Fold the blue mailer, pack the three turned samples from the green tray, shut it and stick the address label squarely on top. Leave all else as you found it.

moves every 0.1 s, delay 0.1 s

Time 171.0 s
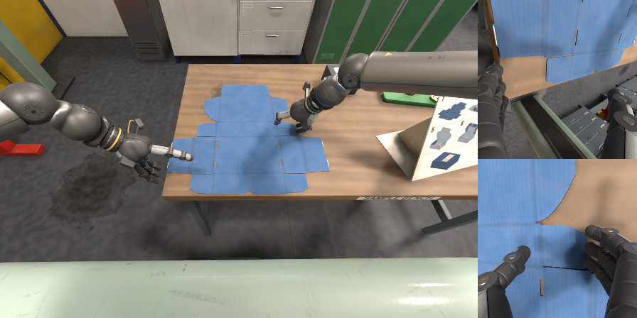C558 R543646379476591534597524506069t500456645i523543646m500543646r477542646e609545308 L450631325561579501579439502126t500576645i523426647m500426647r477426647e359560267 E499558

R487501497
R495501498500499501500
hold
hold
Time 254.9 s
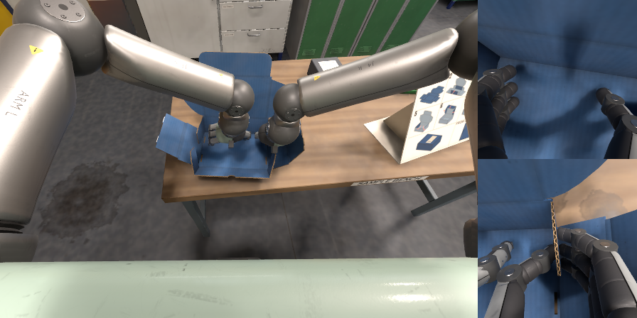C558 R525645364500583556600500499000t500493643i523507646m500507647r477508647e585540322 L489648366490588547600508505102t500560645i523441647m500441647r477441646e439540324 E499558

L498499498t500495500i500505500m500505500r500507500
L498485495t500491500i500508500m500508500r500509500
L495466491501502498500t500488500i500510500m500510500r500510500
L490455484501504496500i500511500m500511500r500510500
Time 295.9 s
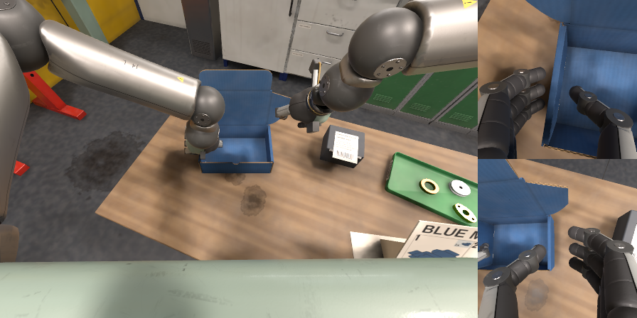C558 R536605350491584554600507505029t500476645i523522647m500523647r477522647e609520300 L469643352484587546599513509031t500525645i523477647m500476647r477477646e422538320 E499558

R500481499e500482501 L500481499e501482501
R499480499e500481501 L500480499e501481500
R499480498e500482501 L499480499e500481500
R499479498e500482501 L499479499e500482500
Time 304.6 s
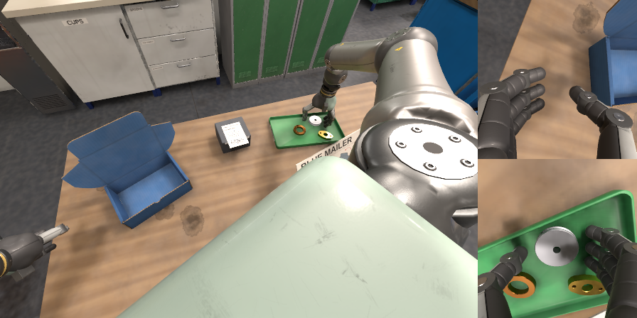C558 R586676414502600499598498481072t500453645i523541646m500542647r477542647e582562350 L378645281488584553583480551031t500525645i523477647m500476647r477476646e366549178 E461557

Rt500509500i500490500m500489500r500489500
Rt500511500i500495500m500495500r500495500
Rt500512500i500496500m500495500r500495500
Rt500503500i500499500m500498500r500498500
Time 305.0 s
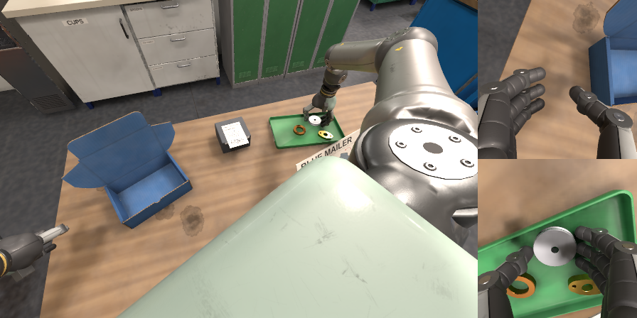C558 R586676414502600499598498481054t500460645i523530646m500532647r477530647e582562350 L378645281488584553583480551031t500525645i523477647m500476647r477476646e366549178 E461557

Rt500507499i500496499m500494499r500496499
R502502499500500499500t500513497i500494498m500490498r500494498
Rt500514497i500494499
Rt500515497i500493499m500488498r500494499
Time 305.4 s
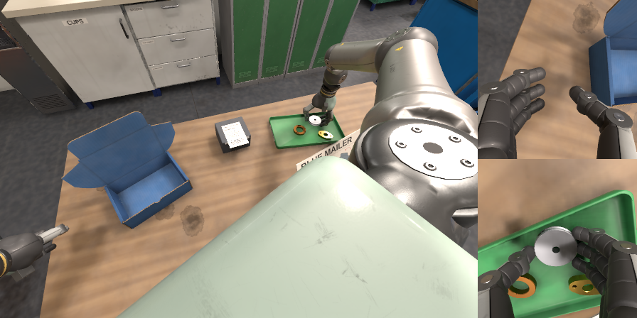C558 R586676414502600500598498481050t500463645i523526646m500531646r477525645e582562350 L378645281488584553583480551031t500525645i523477647m500476647r477476646e366549178 E461557

Rt500515497i500493499m500487498
Rr500497500
Ri500493499
R501499498
R500487497
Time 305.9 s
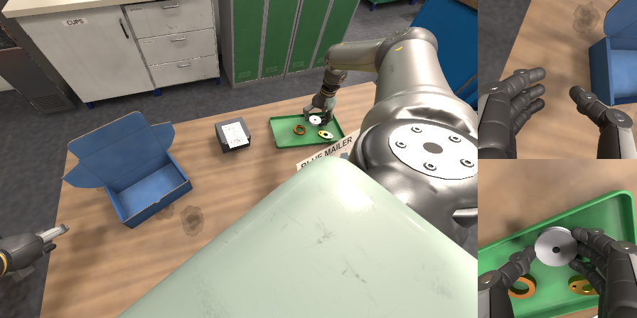C558 R586676414502600500598498481050t500464644i523526646m500531647r477522645e582563350 L378645281488584553583480551031t500525645i523477647m500476647r477476646e366549178 E461557

R498472497
R493458493500501500500
R487452488
R476462480500503500500
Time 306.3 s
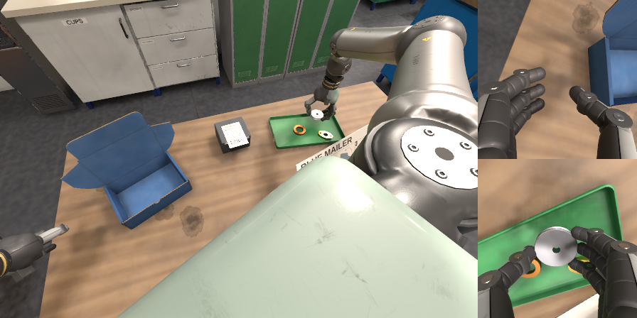C558 R584663412502600500598498480050t500464644i523526646m500532647r477522645e588557347 L378645280488584553583480551031t500525645i523477647m500476647r477476646e366549177 E461557

R466476472500505500500 L500500498500500499500
R459487468500506500500
R457494467500506500500
R458497467499506501500
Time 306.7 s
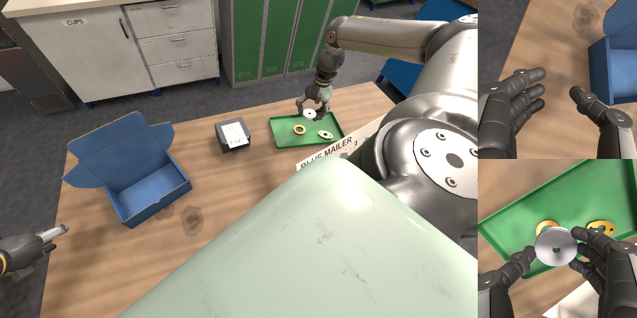C558 R569654400503600500596498473050t500464644i523526646m500532647r477522645e597553341 L378645281489584553583479551031t500525645i523477647m500476647r477476646e366549178 E461557

R458497465499507501500
R458496466500507500500
R458496465500506500500
R457496466499506501500
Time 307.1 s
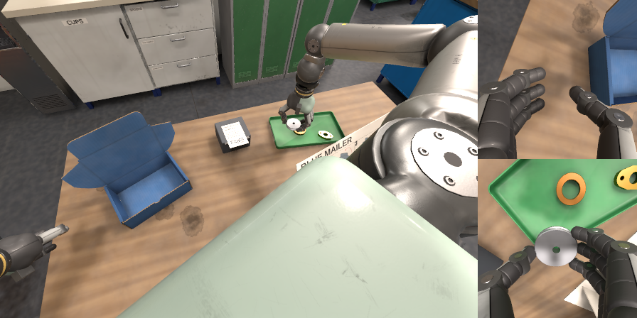C558 R550653386503600500593498463050t500464644i523526646m500532647r477522645e598553340 L378645280489584553583479551031t500525645i523477647m500476647r477476646e366549178 E461557

R457497466499507501500e487497511
R458497467500507501500e484495514
R458496467500506501500e480495515
R459496466499506500500
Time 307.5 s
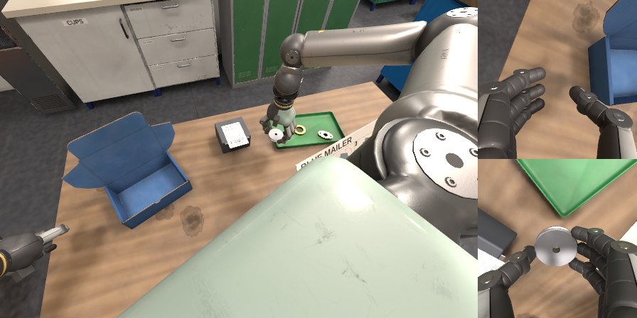C558 R532652372502600500589499454050t500464644i523526646m500532647r477522645e593552344 L378645280489584553583479551031t500525645i523477647m500476647r477476646e366549178 E461557

R458496466499506500500 L500499499
R459497466500507501500
R458497466500507501500
R459497466500506501500
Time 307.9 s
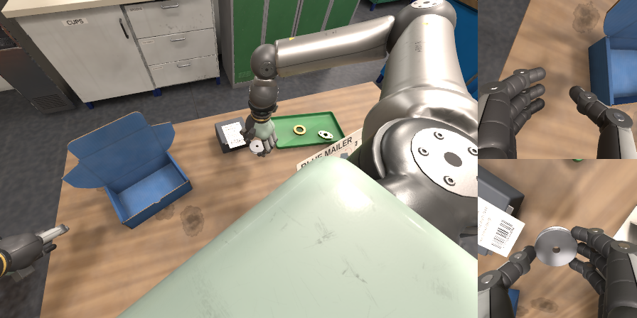C558 R513651357501600500584499446050t500464644i523526646m500532647r477522645e581551351 L378645281489584553583479551031t500525645i523477647m500476647r477476646e366549178 E461557

R458497466500506500500e454498517
R458497467499507500500e450498516
R457496469499507501500e449497513
R456497471500506501500
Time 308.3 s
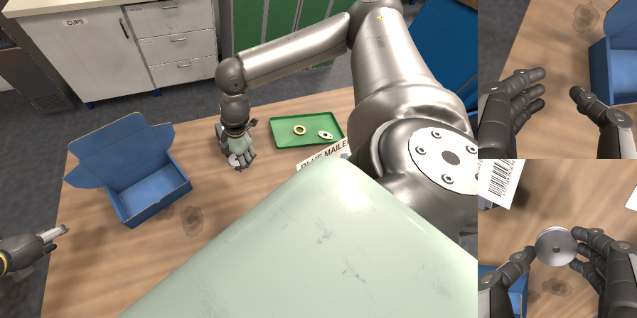C558 R495651343501600500578499438050t500464644i523526646m500532647r477522645e562551358 L378645280489584553583479551031t500525645i523477647m500476647r477476646e366549178 E461557

R454498475500505500500e441491505
R452501479499504500500e438492500
R450500485500504500500
R450500487500504500500
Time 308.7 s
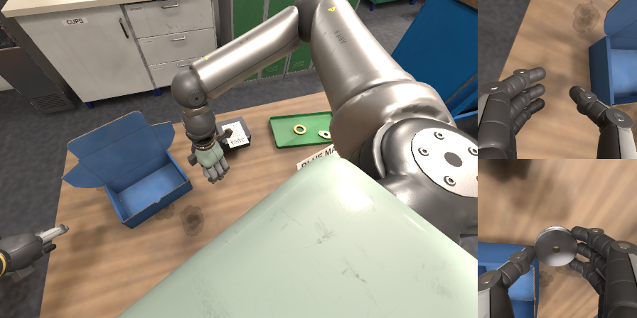C558 R474650333501600500573499432050t500464644i523526646m500532647r477522645e537548360 L378645281489584553583479551031t500525645i523477647m500476647r477476646e367549178 E461557

R450502487499503500500
R449502487499503501500
R450501488500504501500e452501483
R450501488500504500500e449493478
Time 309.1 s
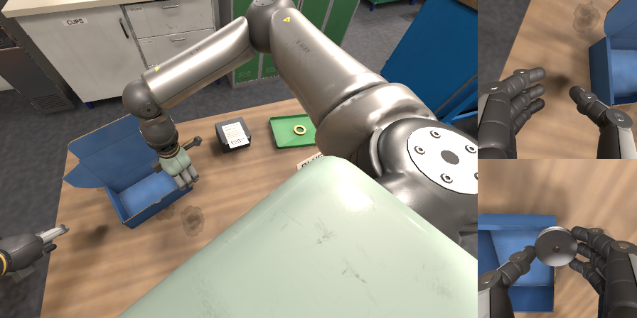C558 R451651327501600499570498428050t500464644i523526646m500532647r477522645e515551356 L378645280489584553583479551031t500525645i523477647m500476647r477476646e367549178 E461557

R450502488500503500500e451494476
R449501488500503501500
R449501488500503501500
R452505489500503500500
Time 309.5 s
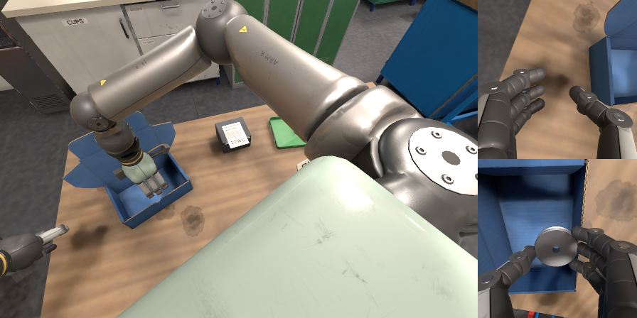C558 R428652322502600498566498425050t500464644i523526646m500532647r477522645e494549345 L378645280489584553583479551031t500525645i523477647m500476647r477476646e367549178 E461557

R455512489500503500500i500493498m500486497r500497499
R471528492500502501500
R489542497
R500543501
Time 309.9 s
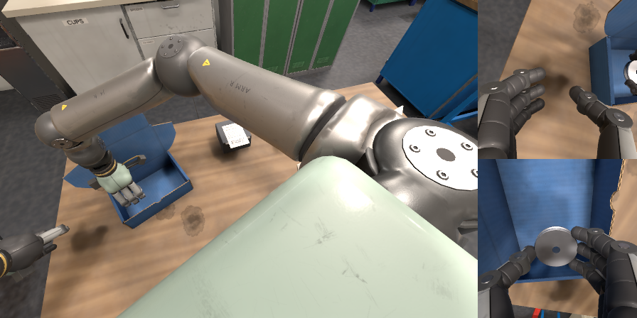C558 R412662319502600498563497422050t500464644i523526646m500531647r477521645e478556331 L378645281489584553583479551031t500525645i523477647m500476647r477476646e368549179 E461557

R503536501
R502525501
R501515500
R501506500
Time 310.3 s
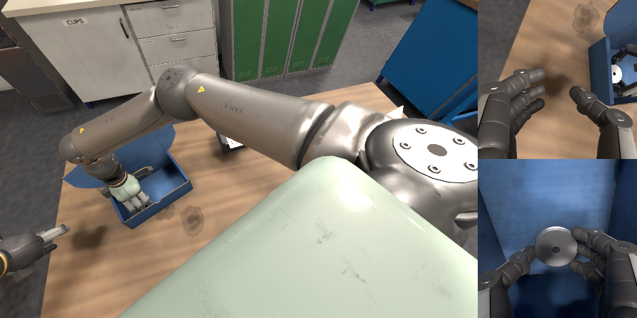C558 R412676318502600498563497422050t500464644i523526646m500531647r477521645e475567326 L378645281489584553583479551031t500525645i523477647m500476647r477476646e367549178 E461557

hold
R502501500500501500500
hold
hold
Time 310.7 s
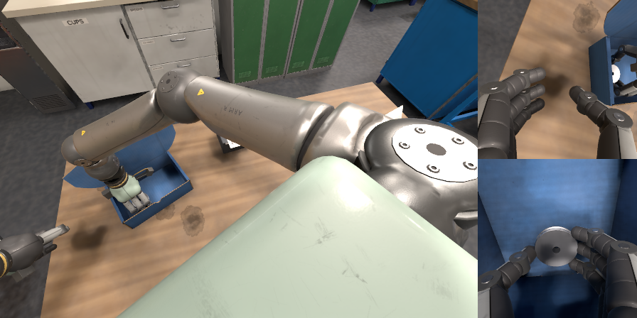C558 R412677319501600498562498422049t500464644i523526646m500532647r477521645e475568326 L378645281489584553583479551031t500525645i523477647m500476647r477476646e367549178 E461557

R501499500500500500500
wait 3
Rt500512498i500494498m500488497
Rt500505499i500497499m500495499r500499499
Rt500499500i500501500m500501500r500501500
hold
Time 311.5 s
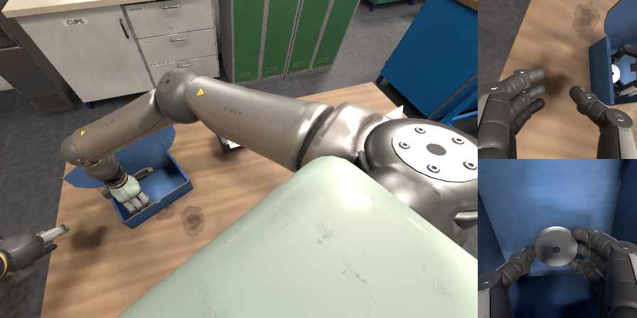C558 R411677319501600499562498422050t500464644i523526646m500532647r477521645e475568326 L378645281489584553583479551031t500525645i523477647m500476647r477476646e367549178 E461557

Ri500501500m500501500r500501500
Rt500499500i500501500r500501500
Rt500498500i500502500m500502500r500503500
Rt500493500i500508500m500506500r500508501
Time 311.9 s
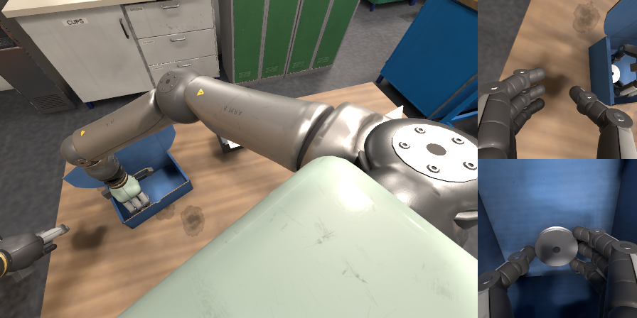C558 R412677319501600499562498422053t500462644i523528646m500534647r477523645e475568326 L378645281489584553583479551031t500525645i523477647m500476647r477476646e367549178 E461557

Rt500489500i500515500m500509500r500515501
Rt500486500m500508499r500517501
Rt500493500
Rt500499500m500502500r500507500
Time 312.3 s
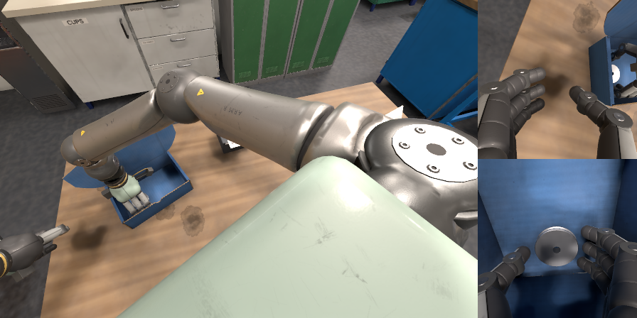C558 R412677319501600499562498422070t500453645i523540646m500541647r477536646e475568326 L378645281489584553583479551031t500525645i523477647m500476647r477476646e367549178 E461557

Rt500502500
R502488499t500503500
R503475499t500504500
R503461500
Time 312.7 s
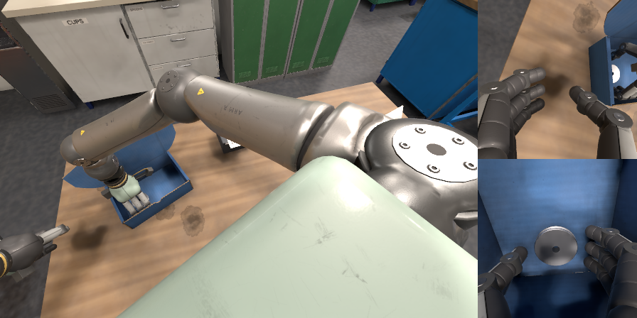C558 R412675319501600498562498422074t500452645i523543646m500543647r477543646e476567327 L378645281489584553583479551031t500525645i523477647m500476647r477476646e367549178 E461557

R504452500t500501501i500502501m500501500r500502501
R517458504t500496501i500505501m500505500r500505501
R534471509t500496500
R546485514i500503500m500503500r500503500
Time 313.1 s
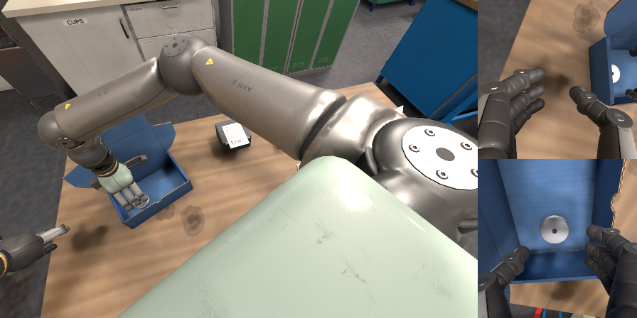C558 R415657319501600499562499422074t500453645i523545647m500545647r477545647e480555334 L378645281489584553583479551031t500525645i523477647m500476647r477476646e367549178 E461557

R551492516
R552495515
R551495514e541492524 Le500499502
R551495514
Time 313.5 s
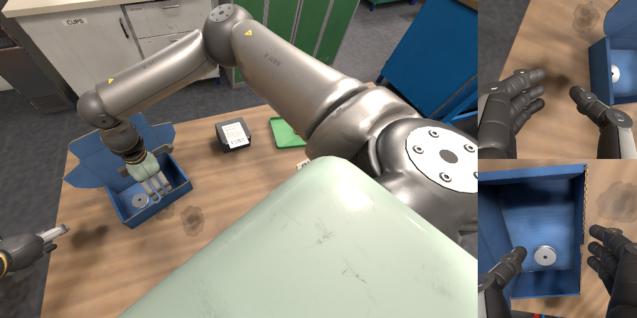C558 R435653326501600499562498422079t500451645i523548647m500547647r477548647e498552348 L378645280489584553583479551031t500525645i523477647m500476647r477476646e367549178 E461557

R551496515
R552496515
R552495515
R552496515
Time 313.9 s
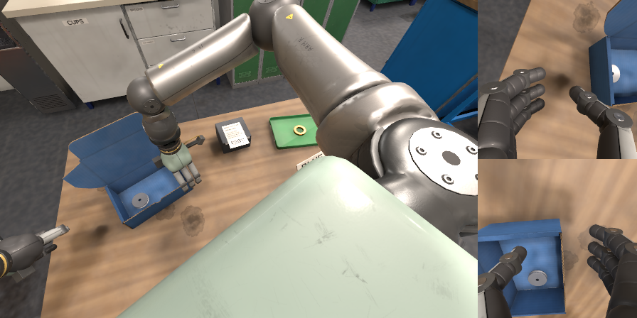C558 R457651332501600499562498422079t500450645i523548647m500547647r477548647e519549357 L378646280489584553583479551031t500525645i523477647m500476647r477476646e367549178 E461557

R552496516e551493507
R551496517
R549496518
R550498521
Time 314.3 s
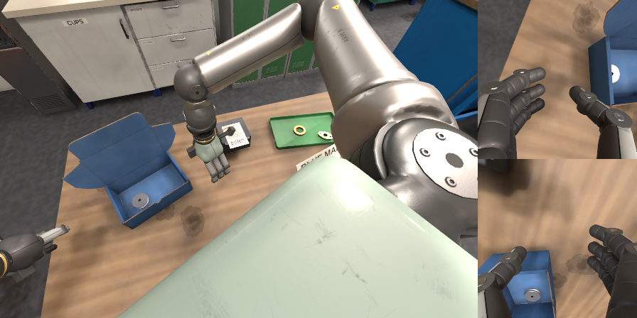C558 R479650339501600498562498422079t500450645i523548647m500547647r477548647e542547361 L378646280489584553583479551031t500525645i523477647m500476647r477476646e367549178 E461557

R548498523
R548499525
R547499526
R546499527
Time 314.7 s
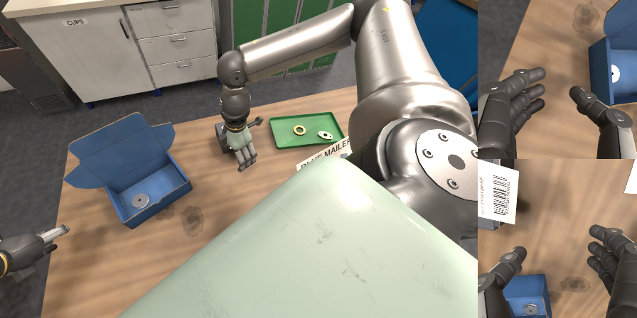C558 R500649349501600498563498422079t500450645i523548647m500547647r477548647e566548357 L378646280489584553583479551031t500525645i523477647m500476647r477476646e366549178 E461557

R545499527
R545501528
R545503529
R543506529
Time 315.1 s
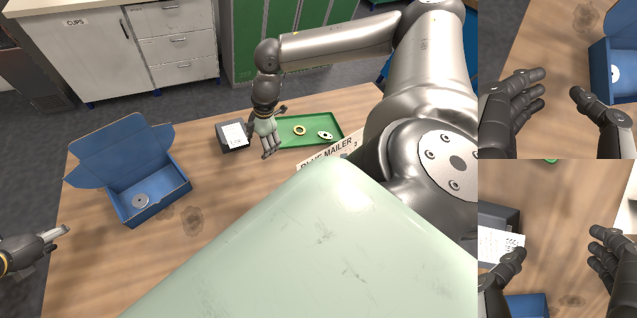C558 R520649362501600498563497422079t500450645i523548647m500547647r477548647e585550349 L378646281489584553583479551031t500525645i523477647m500476647r477476646e366549178 E461557

R542508530
R540510531
R540512532
R539515532
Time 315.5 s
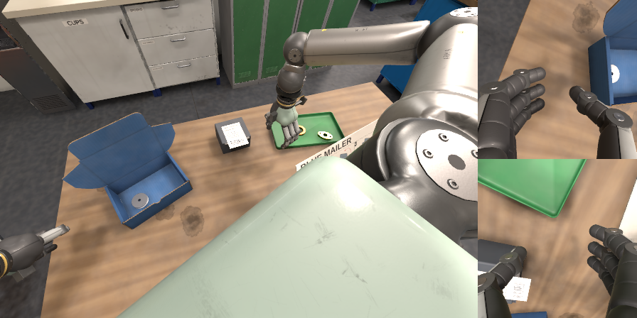C558 R538653375501600497562497422079t500450645i523548647m500547647r477548647e595552343 L378646281489584553583479551031t500525645i523477647m500476647r477476646e366549178 E461557

R538516532
R537517531e497501503
R536517531
R532515528
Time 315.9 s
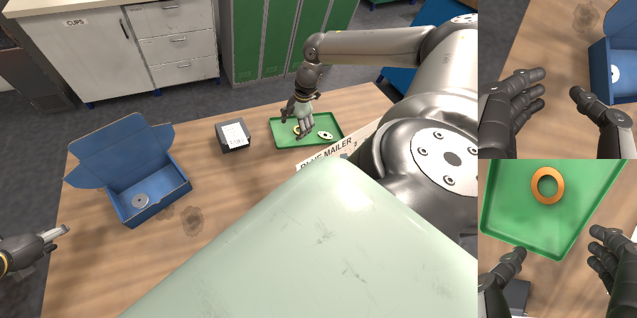C558 R555660389501600497562497422079t500450645i523548647m500547647r477548647e596553342 L378646281489584553583479551031t500525645i523477647m500476647r477476646e366549178 E461557

R527512522
R516506513
hold
R500499499
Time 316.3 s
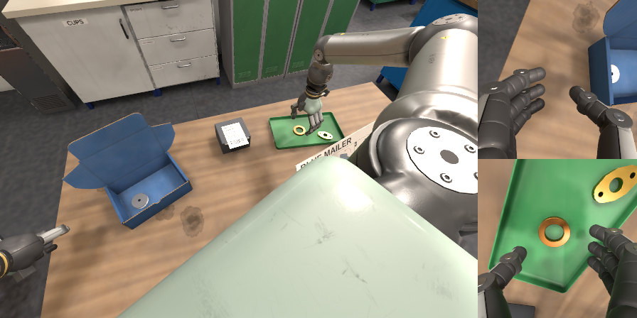C558 R566666399501600497562497422079t500450645i523548647m500547647r477548647e592555344 L378646280489584553583479551031t500525645i523477647m500476647r477476646e366549178 E461557

hold
Rt500501500i500499500r500499500
R499506500
R499515501
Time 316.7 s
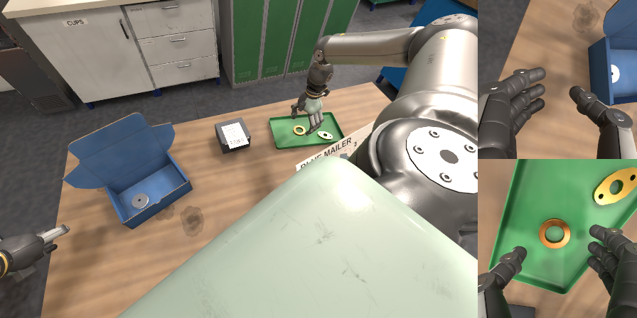C558 R566666400502600498562497422079t500451645i523548647m500547647r477548647e592555344 L378646280489584553583479551031t500525645i523477647m500476647r477476646e366549178 E461557

R500519501
R500518500
R500515499
R500512498
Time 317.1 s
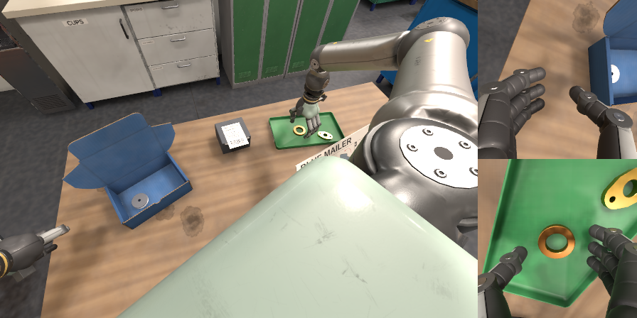C558 R566674401502600497562497422079t500451645i523547647m500547647r477547647e589557347 L378646280489584553583479551031t500525645i523477647m500476647r477476646e366549178 E461557

R500506499
hold
hold
Rm500499500
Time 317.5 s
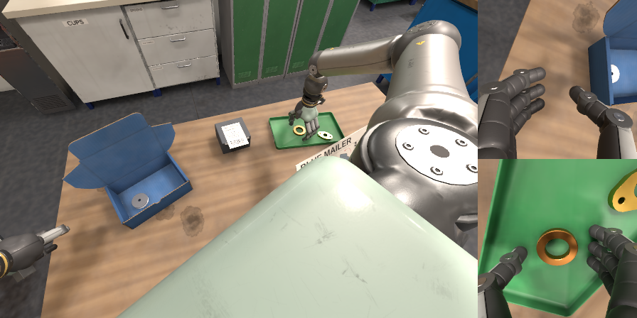C558 R566677401501600498562498422078t500451645i523547647m500547647r477547647e587558348 L378646281489584553583479551031t500525645i523477647m500476647r477476646e366549178 E461557

Rt500504501i500496500m500496500r500496500
Rt500508501i500493500m500492500r500493500
Rt500511500i500490500m500490500r500490500
R501501498t500511500i500489500m500489500r500489500
Rt500510500i500488500m500489500r500489500
